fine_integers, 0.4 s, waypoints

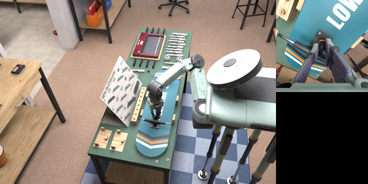R 509 -16 129, 1 0 -100, -83 -55 0, 17. Base. Camera 310 915 1346, 21 -66 -72, -97 -24 -7
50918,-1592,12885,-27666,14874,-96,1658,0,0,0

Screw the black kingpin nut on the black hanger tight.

50857,-1600,13009,-25080,18845,-88,3160,-13,45,2
